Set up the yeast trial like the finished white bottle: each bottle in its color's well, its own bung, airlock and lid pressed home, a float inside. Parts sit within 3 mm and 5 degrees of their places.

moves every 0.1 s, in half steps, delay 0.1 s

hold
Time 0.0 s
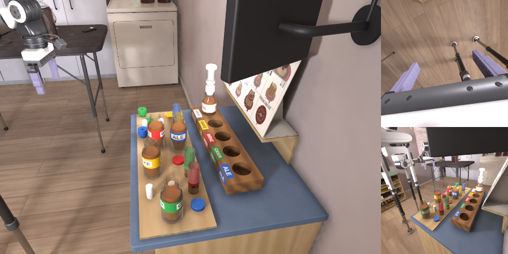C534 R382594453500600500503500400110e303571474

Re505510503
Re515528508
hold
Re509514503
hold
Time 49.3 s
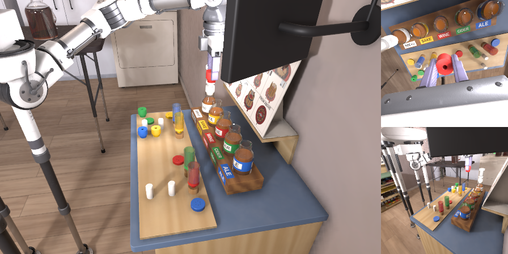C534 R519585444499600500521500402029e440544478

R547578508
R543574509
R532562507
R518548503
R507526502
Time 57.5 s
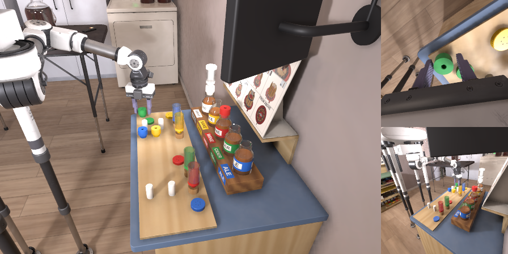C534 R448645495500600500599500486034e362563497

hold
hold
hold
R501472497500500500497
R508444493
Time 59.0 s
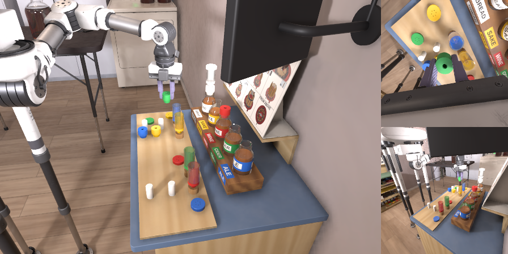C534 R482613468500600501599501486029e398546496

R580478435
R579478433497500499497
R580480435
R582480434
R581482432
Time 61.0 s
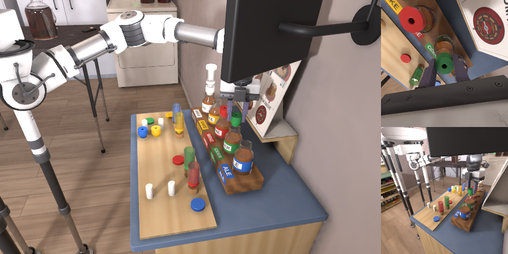C534 R535611426500600500599500486032e455550465

R500522500
R501518502500506500500
R501516502500540500500
R501514502500578500500
R503514501501596502500
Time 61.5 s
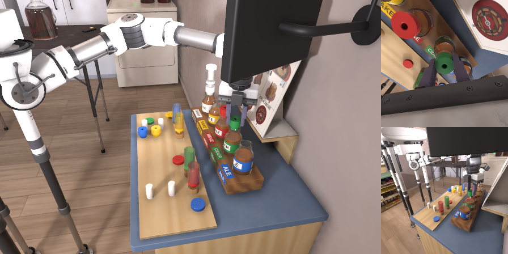C534 R535613426501600500594499467032e455552465

R503510501501598502500
R503508501502598499500
R503510501502592499500
R503524501500560500500
R503538501
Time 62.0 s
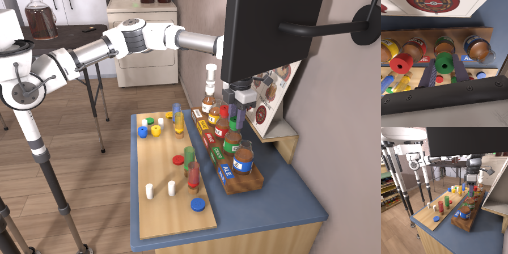C534 R535613426500600500535500406032e456556466

R503548501500506500500
R503550501
R503544501501502502504
hold
hold
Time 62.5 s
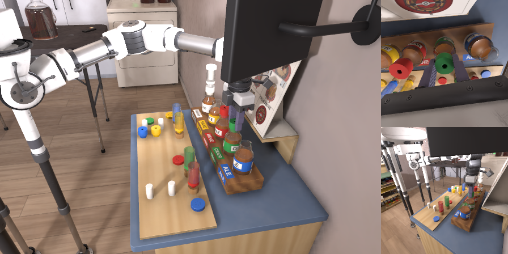C534 R535615426501600500533500406033e456557466

hold
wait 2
R501522502
R498504501499494503500
R497500499499460503500
R497500499499424503500
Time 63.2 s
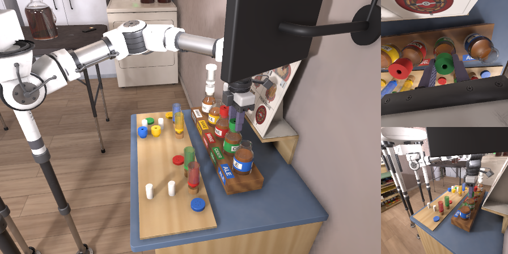C534 R535615425501600500544500410033e456556467

R497500499499406503500
R499500498500404500500
R499500498500404500500
R499500498498410501500
R501500497498444501500
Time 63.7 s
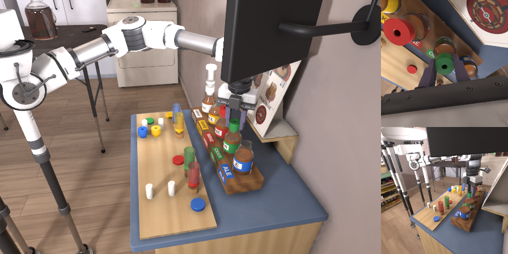C534 R535615425500600501597500477033e456553466

R501500497498480501500
hold
hold
R501500497497500499517
hold
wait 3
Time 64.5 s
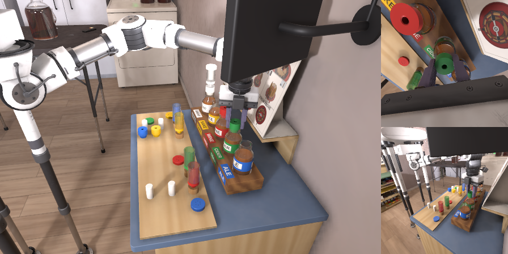C534 R535615425500600501599500486035e456553465

hold
hold
hold
hold
R498472501
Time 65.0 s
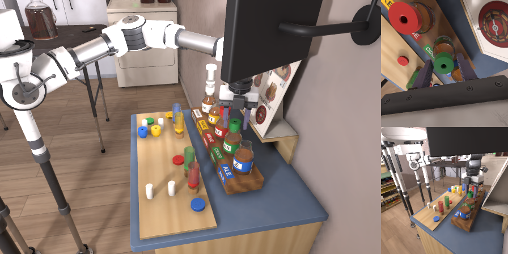C534 R535615425500600500599500485050e456553466

R495446504500502500496
R478444511500506500500e480462509
R460460521500512500500e464466526
R439480534500518500500e448480548
R423498541501524502500
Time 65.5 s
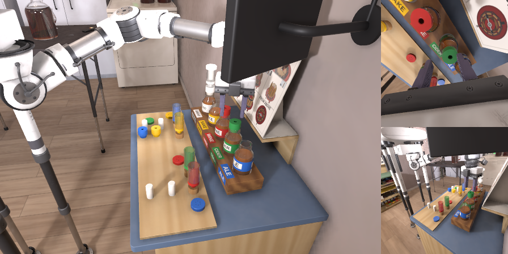C534 R529604428501600500598499479046e448546471

R415510544501526502500
R413520544500526500500
R414526546500524500500
R416530546501524502500
R418532545501524502500
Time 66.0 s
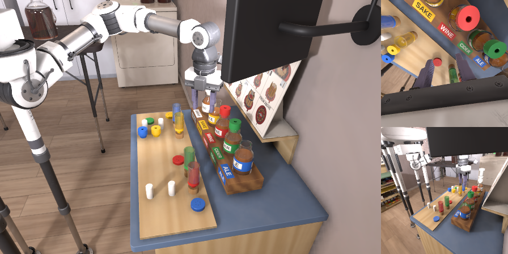C534 R508608439501600500591499459046e431546485

R417534543501524502500
R419536542501524502500
R419540542499524503500
R422544544501524502500
R425548543501522502500
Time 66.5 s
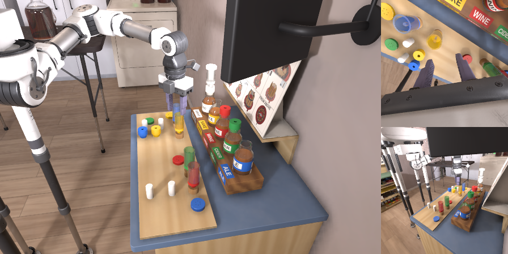C534 R483618451500600500578500437046e404552497

R430558537500520500500
R439564532500518500500
R459560522501512502500
R481550512501506502500
R493530504
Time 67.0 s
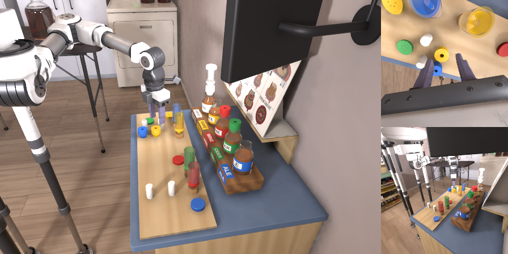C534 R468634459500600500567500426046e390560500

R498510501
hold
hold
R500514500
R499528498
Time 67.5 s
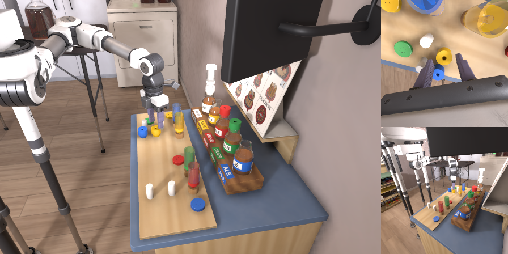C534 R467637459500600500567500425046e390561501

R499540498
R500542500
R500528500
hold
hold
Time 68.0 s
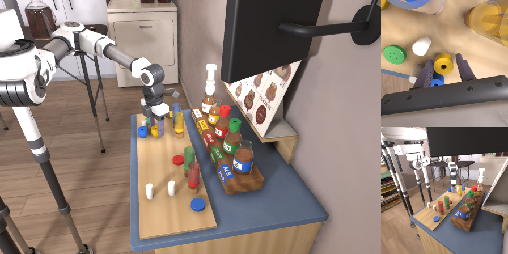C534 R467645459500600500567500426046e391565501

R501500502500500500484
hold
R500500500
hold
hold
hold
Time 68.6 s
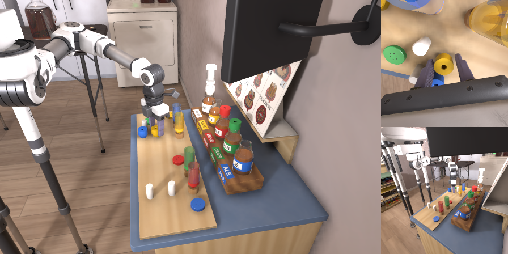C534 R467645459500600500567500426034e391565501

hold
hold
R500474500
R502448499500500500497
R508424499500498500500
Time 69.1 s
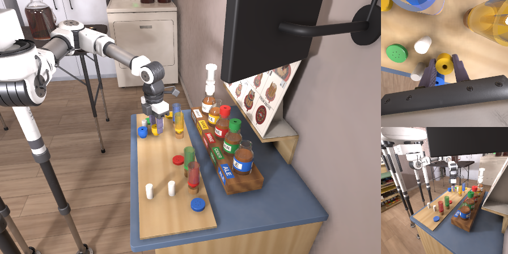C534 R467640459500600500567500426032e391562501

R515410501500496500500
R527406504500492500500
R539410504500490500500
R554420506500486500500
R566430509498482501497
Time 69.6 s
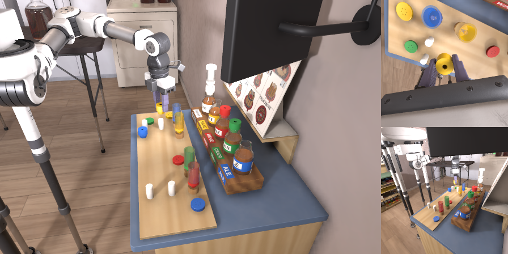C534 R476616461500600500573500431031e396551498

R576442509498480501500
R585454511499478498500
R592468511501476497497
R594476512502476499500
R597482513500476500500
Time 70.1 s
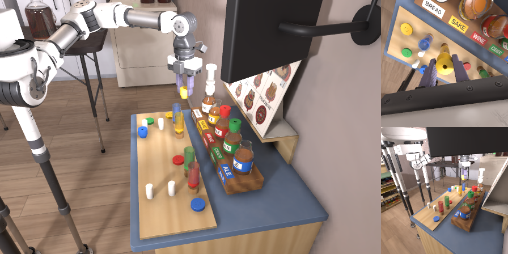C534 R500604464500600500586500448031e415546492

R595486514500474500500
R593494515499476498500
R588506512501478497500
R564522509502484499500
R538532507502490499500
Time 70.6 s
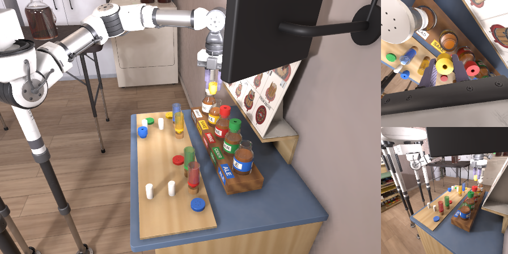C534 R523604467499600500594500467031e435549483

R516522505
hold
hold
hold
R499514503499500498494
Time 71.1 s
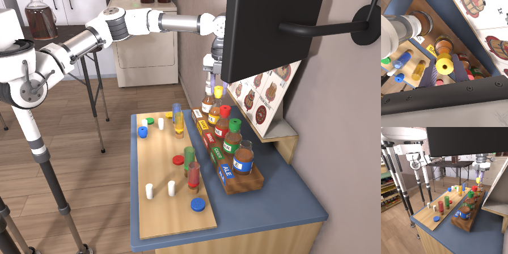C534 R525607468500600500595500469031e437550482

R497524503
R497528503
R500526500500500500504
R500522500
R500518500501492502504
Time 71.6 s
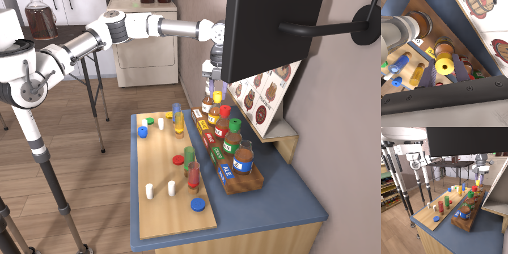C534 R525612468501600500595499469034e436553484

R500518500499458503500
R500516500498422501500
R500516500498406501504
R499516498498402501500
R501516497498400501500
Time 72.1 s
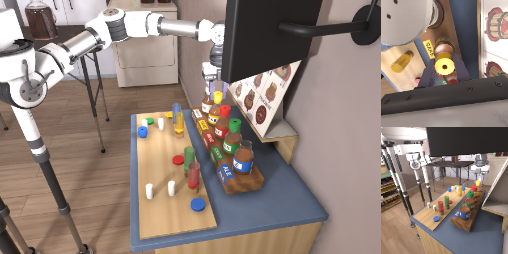C534 R524613468501600501594499533034e436551483

R501518497498406501500
R502526499498442501500
R500526500500480500500
R503536501
R504544501
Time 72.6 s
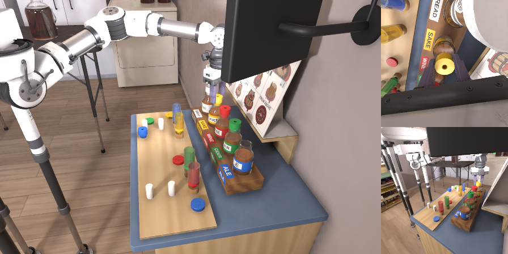C534 R524615468501600500571500571035e437550483

R504544501
hold
hold
R504546501
R504548501
R504550501
R504554501
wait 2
R501528502500500500490
R499506503500500500516
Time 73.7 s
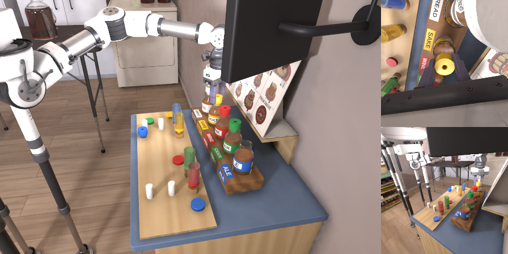C534 R524615468500600500571500571035e437551483

R499502503
hold
hold
R498502501
hold
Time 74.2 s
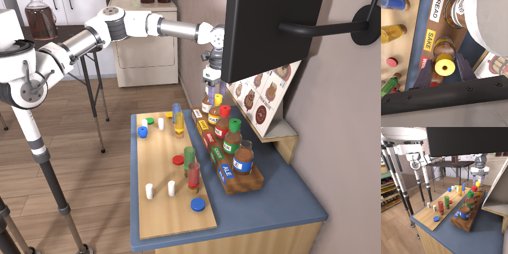C534 R524616468500600499570500571051e436550483

R500498500
hold
hold
R504496499
R508494498502500499479
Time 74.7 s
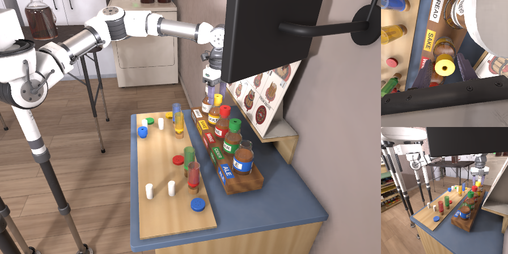C534 R524615468500600500571500571051e436550483

hold
R502500499
hold
hold
hold
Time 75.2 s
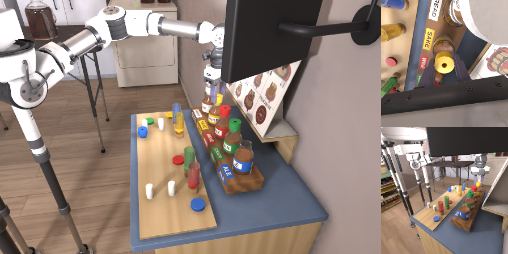C534 R525615468500600500571499571035e436550482

hold
R500500500500500500493
R500500500500500500504
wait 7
R501498502501508502500
R501498502501542502500
R502500499500576500500
R500502500500592500500
R498502501500596500500
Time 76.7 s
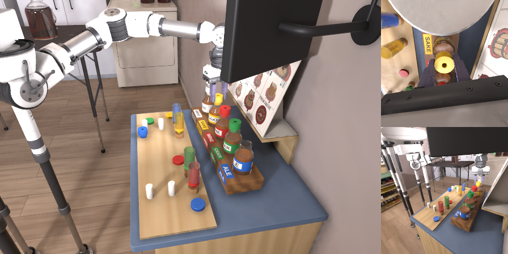C534 R525614468500600500595500530035e437552483

R500500500500598500500
R500502500500592500504
R502514499500556500500
R502530499500520500500
R502538499
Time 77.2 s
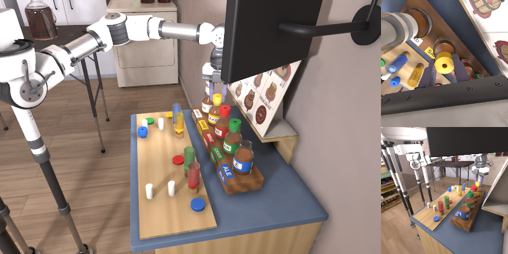C534 R524615468500600500595500470033e437555484

R504544501
R504546501
hold
hold
R500524500
R498504501500508500500
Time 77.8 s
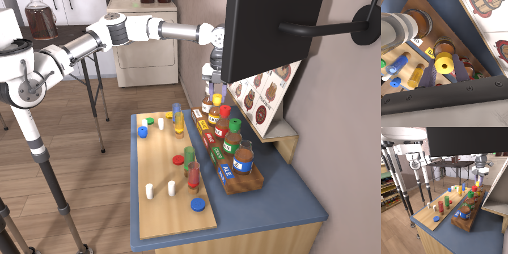C534 R524615468500600500595500470033e437555484

R499500503500542500500
R499500503500570500500
R501500502500552500500
R501500502500520500500
hold
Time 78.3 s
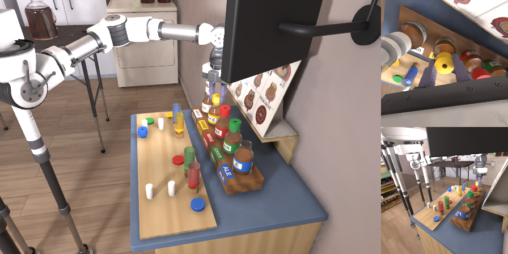C534 R524615468500600499578500437033e436556485

hold
R501500502503500501513
R501500502503494501500
R500500500502458499500
R498500501502428499500
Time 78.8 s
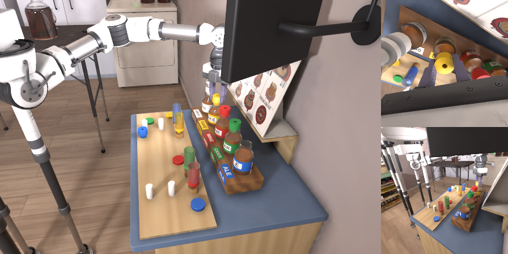C534 R524615468500600500585500448038e436556484

R499500498500446500500
R501500497500480500500
hold
R500500500500500500483
hold
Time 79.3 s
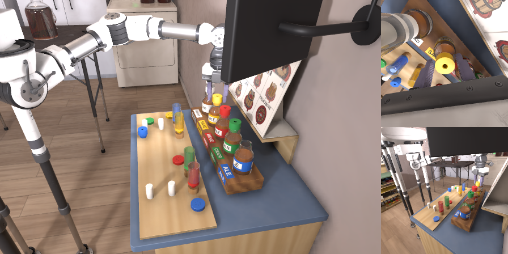C534 R524615468500600500595500470046e436555484

hold
hold
hold
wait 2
R498502501500506500500
R498502501500536500500
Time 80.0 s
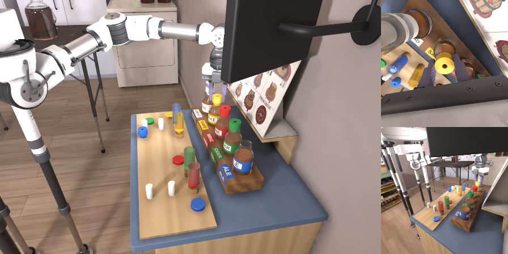C534 R524615468500600500595500468035e436555484

R501502502500562500500
R501502502500546500500
R501502502500518500500
hold
hold
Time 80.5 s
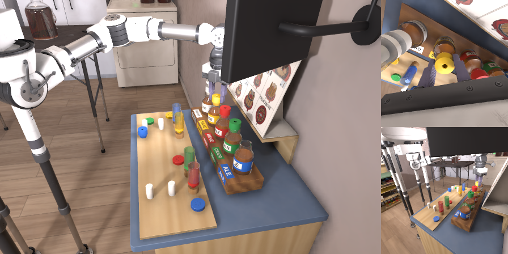C534 R524615468500600500581500441035e436556485

R501502502503500501515
hold
hold
hold
R500500500500500500500
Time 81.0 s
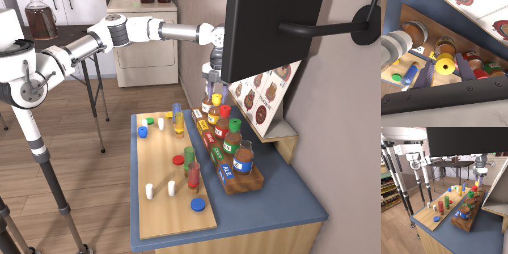C534 R524615469499600500581501441050e437556484

hold
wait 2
R499472498
R495448497498498501504
R477446495496496501500e482466502
R456460493493494504500
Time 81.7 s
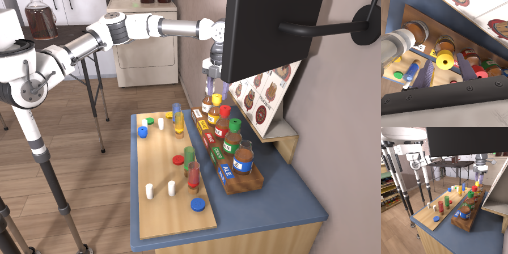C534 R523608468499600499581500442050e435551484

R434478490488492508500
R419496488485490511500
R412512486483490512500
R412520486483488512500
R412526486482488510500
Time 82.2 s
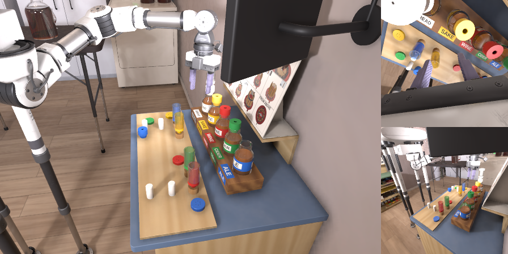C534 R503605465492599487586500449054e419551492

R412528486482488510500
R412530486482490510500
R414534487484490509500
R416538487484488509500e426528519
R418538486484488509500e423524514
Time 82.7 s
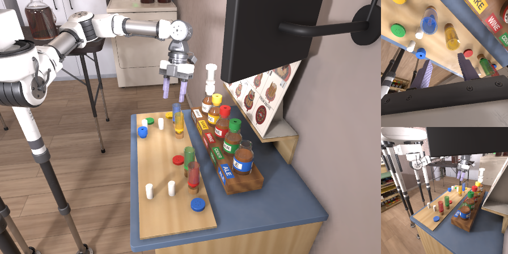C534 R479613461487595471591500458054e399558499

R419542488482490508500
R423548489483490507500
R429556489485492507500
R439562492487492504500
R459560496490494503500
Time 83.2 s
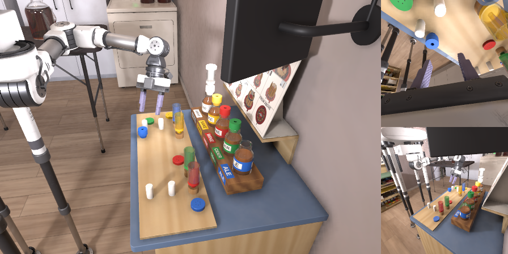C534 R459626457485588456594500467054e379569501

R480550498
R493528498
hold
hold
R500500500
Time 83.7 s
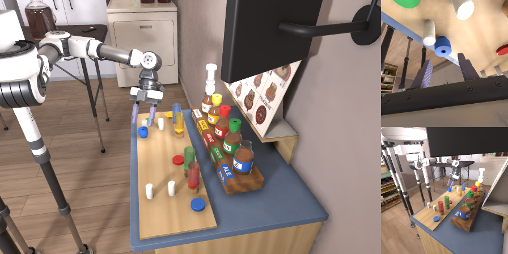C534 R455635456485587453595500469054e376573501

hold
R502502499
R511506494
R518512490
R513520494
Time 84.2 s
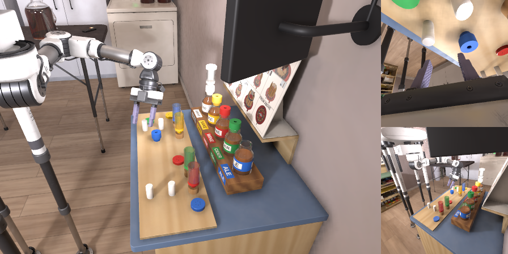C534 R455635456485587453595500469054e378574501

R506528498
R500532500
R498536501
R499534498501500502476
hold
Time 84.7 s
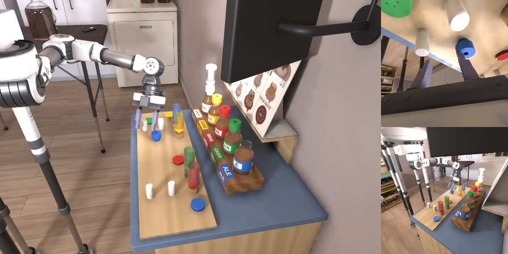C534 R457640455486587452595498469053e379577501

hold
hold
hold
hold
hold
